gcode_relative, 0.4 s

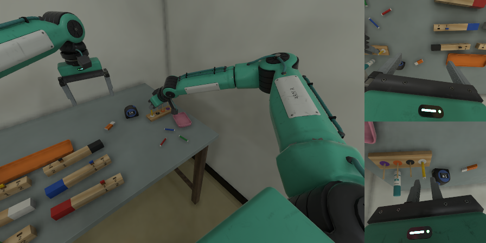R 781 -268 894, 63 23 -74, -35 94 0, 25. L 692 -25 1071, 0 0 -100, 0 100 0, 110. Camera 129 -46 1353, 65 -40 -64, -52 -85 0

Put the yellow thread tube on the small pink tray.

T1 G91 G1 X13.0 Y3.1 Z-28.9
